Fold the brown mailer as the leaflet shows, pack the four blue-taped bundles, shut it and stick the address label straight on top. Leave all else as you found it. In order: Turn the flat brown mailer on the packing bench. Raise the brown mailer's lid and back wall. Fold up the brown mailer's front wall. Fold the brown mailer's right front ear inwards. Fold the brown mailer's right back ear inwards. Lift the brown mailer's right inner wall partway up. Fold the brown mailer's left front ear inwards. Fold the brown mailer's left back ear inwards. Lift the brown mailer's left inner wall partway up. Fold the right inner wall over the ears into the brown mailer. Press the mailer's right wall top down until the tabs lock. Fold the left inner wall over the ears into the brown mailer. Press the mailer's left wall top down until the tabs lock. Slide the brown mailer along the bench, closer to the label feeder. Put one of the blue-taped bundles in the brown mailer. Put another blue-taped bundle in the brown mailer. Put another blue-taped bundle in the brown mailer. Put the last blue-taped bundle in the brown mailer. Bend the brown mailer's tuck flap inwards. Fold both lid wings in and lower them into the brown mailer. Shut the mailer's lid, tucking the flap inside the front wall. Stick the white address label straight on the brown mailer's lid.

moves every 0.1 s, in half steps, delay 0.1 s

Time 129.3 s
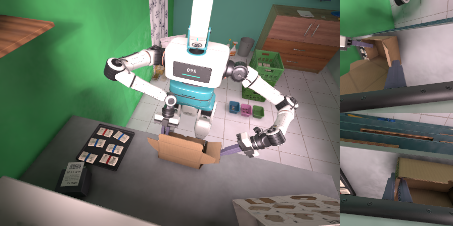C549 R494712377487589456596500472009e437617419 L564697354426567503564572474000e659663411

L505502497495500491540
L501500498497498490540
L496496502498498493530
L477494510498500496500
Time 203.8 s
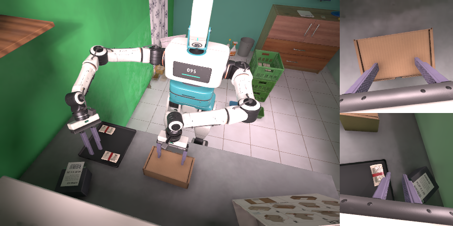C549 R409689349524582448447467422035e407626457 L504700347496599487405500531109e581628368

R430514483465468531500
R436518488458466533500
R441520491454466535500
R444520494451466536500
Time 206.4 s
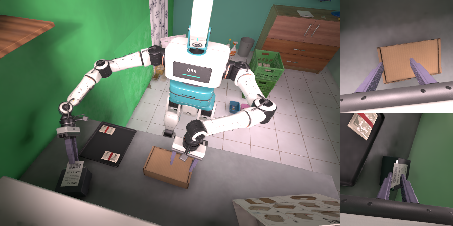C549 R388696339522557421503418443003e406644459 L519689331483598496406485531069e599628367

R499502502 L538486461507500508460
L513494487500500503460
L498500499498500499460
L497500500498500499467
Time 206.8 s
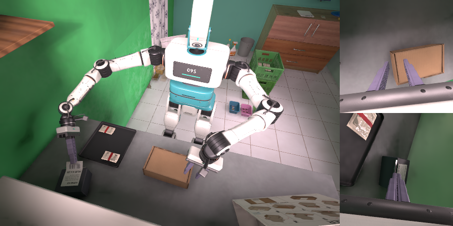C549 R388695339522556420504418443000e406644458 L526687324478597500407479531029e602629367

hold
hold
hold
hold
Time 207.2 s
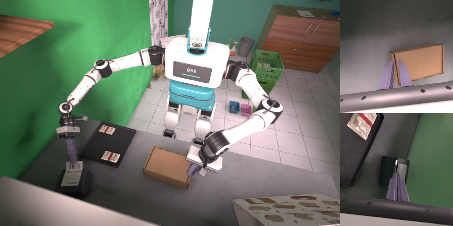C549 R388695339522556420504418443000e406644459 L525687324478598499407479531000e602629367

hold
R498486499
R499470494
R500456490
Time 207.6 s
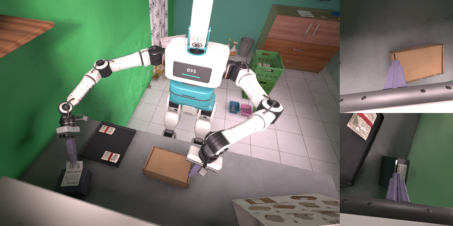C549 R388694338523557421503418443000e406642458 L525687324478598499407479531000e602629367

R502456491
R503454492
R505454497
R519454502
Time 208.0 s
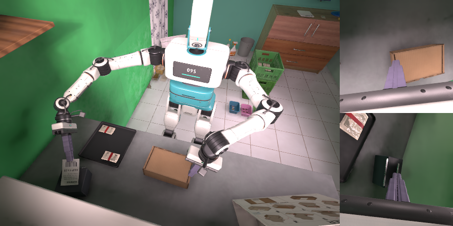C549 R389684337522557421503418443000e406638458 L525687324478598499407479531000e602629367

R536458506500502500500
R566472507500504500500
R591486508500504500500e492472539 Le500500500
R602492509500504500500e494472533
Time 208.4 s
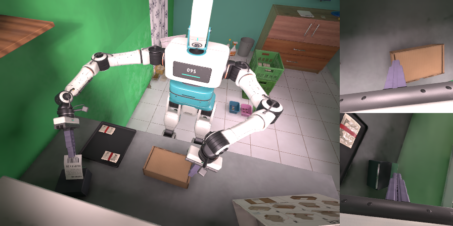C549 R400677338521557420502418442000e404633466 L525687324478598499407479531000e602629367

R607494510498506499500e497470526
R609496510498506499500
R608496509501506498500
R608496509501506498500
